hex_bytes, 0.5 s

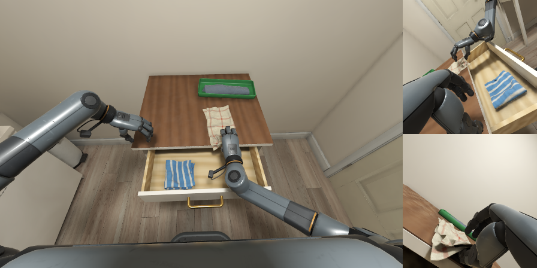R 102 603 414, -1 68 74, -1 -74 68, 31, tips 17 24 123, 26 71 124, 6 73 124, -15 69 121. L -247 538 368, 5 100 1, -99 5 -12, 50, tips 17 -14 123, 27 -80 125, 6 -80 124, -16 -80 121. Base. Head -2 54. Camera 1440, 0 81 59, 100 0 0

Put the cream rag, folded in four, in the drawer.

8047E5827800800800D038018308097FA7B18088007A38088067AE8008008008008008008007B7800800800800800800800800800800800800800800800800800
